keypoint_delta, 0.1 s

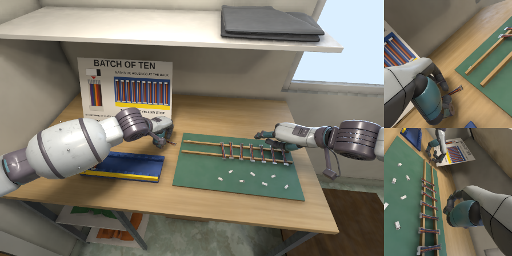R 323 538 441, 10 91 41, -80 -18 57, 0, tips 44 96 117, 40 136 149, 7 50 80. L -114 615 522, 3 100 8, -39 8 -92, 3, tips 24 -41 133, 27 -75 135, 9 -54 92. Base. Head 0 46. Camera 630, 0 72 70, 100 0 0

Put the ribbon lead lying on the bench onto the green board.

R500500500t500500500m500500500 L501502502497500497500499505t500499500i500500500m500500500 B500500500
